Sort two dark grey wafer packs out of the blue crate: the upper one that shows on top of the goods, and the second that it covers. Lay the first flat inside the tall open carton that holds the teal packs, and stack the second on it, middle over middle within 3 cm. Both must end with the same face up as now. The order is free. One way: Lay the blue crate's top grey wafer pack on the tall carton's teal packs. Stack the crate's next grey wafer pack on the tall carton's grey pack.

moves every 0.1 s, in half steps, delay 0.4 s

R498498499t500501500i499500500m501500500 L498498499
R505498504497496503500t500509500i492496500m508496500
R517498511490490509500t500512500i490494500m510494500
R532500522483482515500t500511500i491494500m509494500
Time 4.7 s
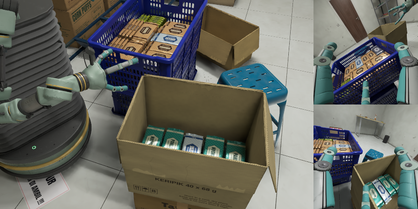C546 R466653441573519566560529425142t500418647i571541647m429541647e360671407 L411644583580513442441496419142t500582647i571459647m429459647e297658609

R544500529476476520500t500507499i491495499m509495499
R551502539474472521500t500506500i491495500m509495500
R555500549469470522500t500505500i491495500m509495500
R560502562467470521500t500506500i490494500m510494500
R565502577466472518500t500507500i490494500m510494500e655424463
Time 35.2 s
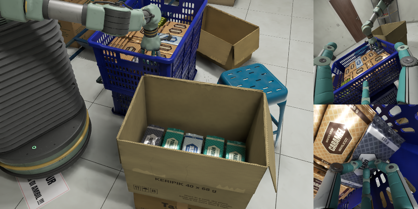C546 R490702511500600495480495402014t500482645i513507644m491507644e463615455 L411644583580513442441496419142t500582647i571459647m429459647e297657609

Rt500507498m506495497
hold
Ri492496496
Rt500507497m506494496
Rm507494496
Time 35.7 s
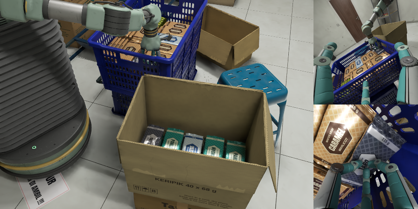C546 R490702511500600495480495402013t500482645i513507645m491507644e463615455 L411644583580513442441496419142t500582647i571459647m429459647e297657609

Ri492496496
hold
hold
hold
hold
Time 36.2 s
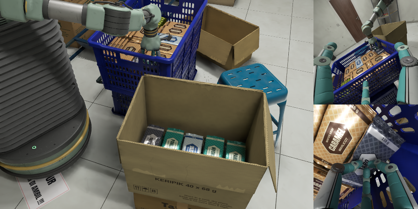C546 R490702511500600495480495402012t500483646i513507645m492507644e463615455 L411644583580513442441496419142t500582647i571459647m429459647e297657609

hold
hold
hold
R497496501
Rm506494496
hold
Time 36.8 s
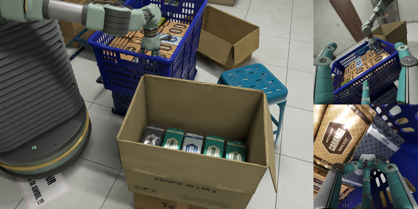C546 R490702511500600495480495402012t500483646i513507645m492507645e463615455 L411644583580513442441496419142t500582647i571459647m429459647e297657609

hold
hold
hold
R498486499
R496470500501500498500
R494444504i493497497m505494497
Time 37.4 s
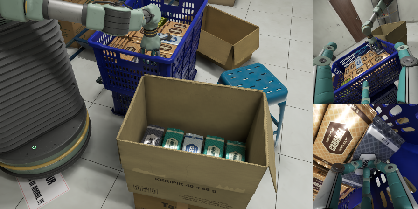C546 R490702511500600495480495402012t500483646i512507645m492507645e463615455 L411644583580513442441496419142t500582647i571459647m429459647e297657609

R491418507503500497500t500506498
R489390511504498495500
R486370512504500495500
R486358513503500493500
R486354513503500493500
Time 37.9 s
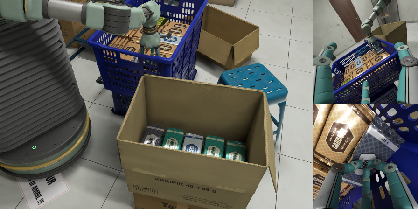C546 R490698511500600495480496402012t500483646i513507645m492507645e464613454 L411644583580513442441496419142t500582647i571459647m429459647e297657609

R487356505503504493500t500506498
R488368493505510493500
R492400466504524495500
R498436443506536496500i494496497
R503470425505544498500t500505498m507495497
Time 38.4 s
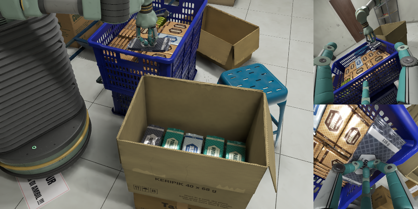C546 R487673514505600498480499402010t500484646i512507645m491506645e465600449 L411644583580513442441496419142t500582647i571459647m429459647e297657609

R505490417505548498500
R505500415505548498500
R505502415503548497500t500506498i493496497m507495496
R505504415503548497500
R506504414503548497500i492496496
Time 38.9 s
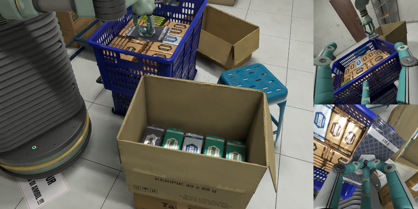C546 R487657506508600501461504408010t500485646i512506646m491506646e463591439 L411644583580513441441496419142t500582647i571459647m429459647e297657609

R508504414503548497500m507494496
R508502414505548498500
R507502416505548498500t500506498
R505502415505548498500
R505504415503548497500t500506497
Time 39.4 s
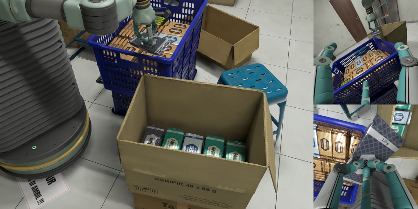C546 R488658489510599500433507426009t500486646i512506646m492506646e459593424 L411644583580513442441496419142t500582647i571459647m429459647e297657609

R505504415503548497500t500507497i492495496m508494495
R505504415503548497500
R505502415505548498500t500506497
R505502415505548498500
R507502416503548497500
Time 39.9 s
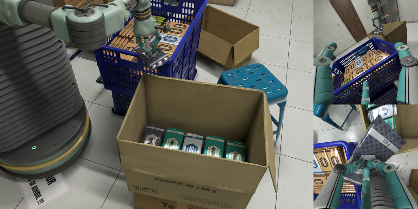C546 R490659472512599500413510452008t500486646i511506646m492506646e452595411 L411644582580513442441496419142t500582647i571459647m429459647e297657609

R507502416503548497500
R507504416504548495500
R505506415504548495500
R505512415503548497500
R504532419504546500500
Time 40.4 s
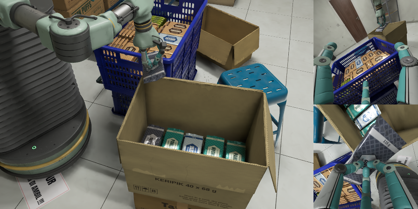C546 R492661455513599499402513483008t500486646i511506646m492506646e444597399 L411644582580513442441496419142t500582647i571459647m429459647e297657609

R501558426505542504500
R496590448504532506500
R490616467502520510500
R488632488502510512500
R486640498503504512500
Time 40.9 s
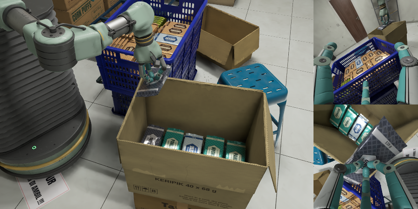C546 R493665439514599498402514516008t500486646i511507646m492506646e436597391 L411644582580513442441496419142t500582647i571459647m429459647e297657609

R486642503503500512500
R484642502503500512500
R486640503503500512500e550540562
R486638503502500512500e552550572
R488634503502500510500
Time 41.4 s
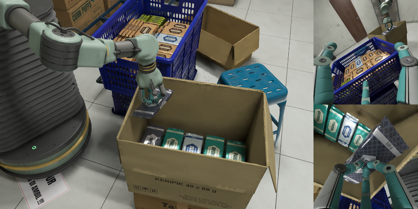C546 R492689434506600498404506528007t500486646i510507646m493505646e438599393 L411644583580513442441496419142t500582647i571459647m429459647e297657609

R488630503501500507500
R487626501502500505500
R488620502
R491602501501500503500
R493582501i493495496
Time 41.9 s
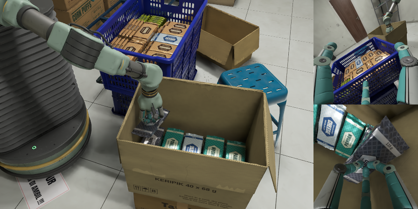C546 R489718434497600500404497528007t500486646i510507646m493505646e447608405 L411644582580513442441496419142t500582647i571459647m429459647e297658609

R495560502
R497542501
R497522501
R498508499
hold
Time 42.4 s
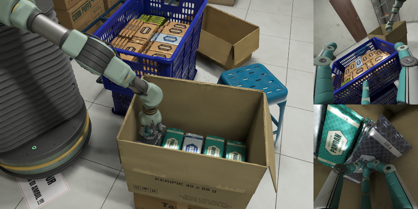C546 R487740435494600501404494527007t500486646i510507646m493505646e451623417 L411644582580513442441496419142t500582647i571459647m429459647e297658609

hold
hold
hold
hold
R500494500
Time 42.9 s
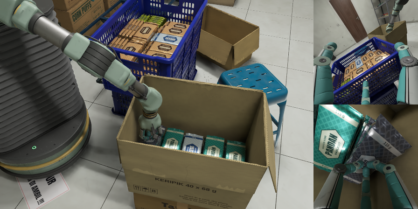C546 R487744435495600501404494527007t500486646i510507646m493505646e451628420 L411644582580513442441496419142t500582647i571459647m429459647e297658609

hold
hold
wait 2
Rt500507497
Rt500503498i497497497m503497497
Rt500492500i507503500m491504500
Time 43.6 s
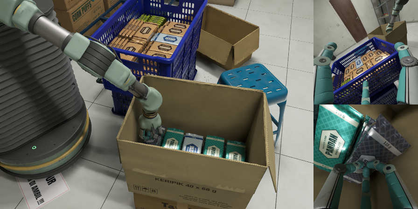C546 R487744435495600501404494528007t500486646i510507646m493505646e451628420 L411644582580513442441496419142t500582647i571459647m429459647e297658609

Rt500483501i517509501m480510501
Rt500483500i518510501m479511501
Rt500487500i517510500
Ri512507500
hold
Rt500499500i499500500
R497494501t500501500i497498500
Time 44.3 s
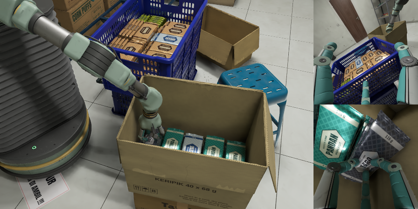C546 R487744435495600501404495528038t500471647i522513646m478513647e451628420 L411644582580513442441496419142t500582647i571459647m429459647e297658609

R497488501
R497480501i498499500
R500474500
R500478500
hold
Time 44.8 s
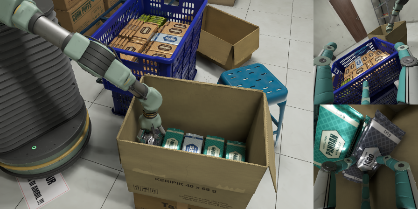C546 R487744435495600501404495528054t500465647i531518646m470517647e451628420 L411644582580513442441496419142t500582647i571459647m429459647e297658609

R498492499
hold
hold
R500480500
R502462501
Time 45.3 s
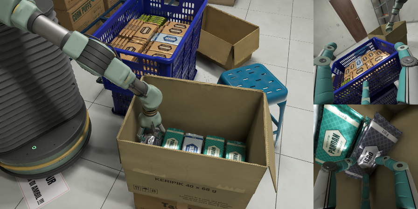C546 R487741435495600501404495528052t500466646i530517646m470517647e451625418 L411644582580513442441496419142t500582647i571459647m429459647e297658609

R507428499499500497500
R507400499500500496500
R512372497499500493500
R512358497499500493500
R512350497498500495500
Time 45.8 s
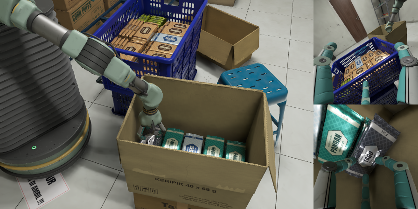C546 R487738435495600501404495528052t500466646i530517646m470517647e451623417 L411644582580513442441496419142t500582647i571459647m429459647e297658609

R515348495499500493500t500495500i504502500m496502500
R516348494498500490500t500487500i511506500m489506500
R518348493496500483500t500480500i518510500m482510500
R524350490493500475500t500476500i522513500m478513500
R526352489492500468500t500477500i523514500m477513500
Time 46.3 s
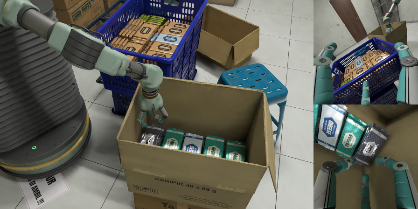C546 R490713434499600500404499528052t500466647i530517646m470517647e448608406 L411644582580513442441496419142t500582647i571459647m429459647e297658609

R529358488491500464500t500473500i523514500m477514500
R529368488492500462500t500480499i517510499m483510499
R524394490494500467500t500490499
R517422492495500476500t500497500
R509454495i501500500
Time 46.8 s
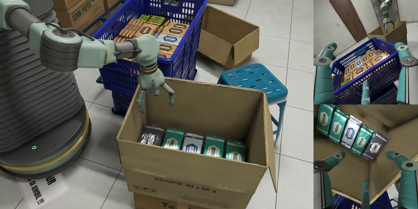C546 R495683432513599497405514527117t500434647i558534647m442533648e438600393 L411644582580513441441496419142t500582647i571459647m429459647e297658609

hold
R500490500499500497500
hold
hold
hold
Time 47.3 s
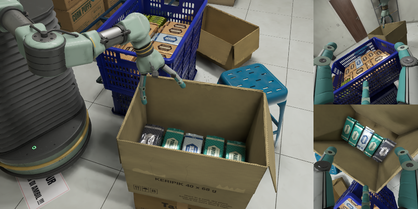C546 R500666430531595493409532526142t500417647i571541646m429541647e431598387 L411644582580513442441496419142t500582647i571459647m429459647e297658609

hold
hold
hold
hold
hold
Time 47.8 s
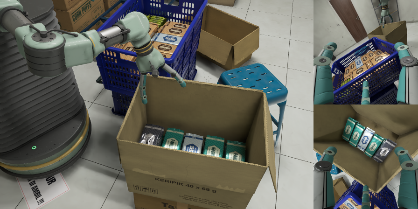C546 R500665430532595493409532526142t500418647i571541646m429541647e431597387 L411644582580513442441496419142t500582647i571459647m429459647e297658609

hold
hold
hold
hold
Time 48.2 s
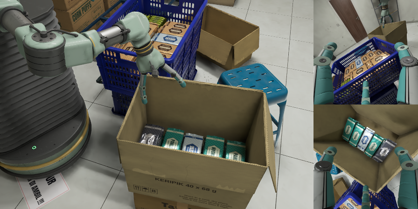C546 R500666430532595493409532526142t500418647i571541646m429541647e431597387 L411644582580513442441496419142t500582647i571459647m429459647e297658609

hold
hold
hold
hold
hold
hold
hold
R498498499
hold
hold
hold
hold
R497496501
done
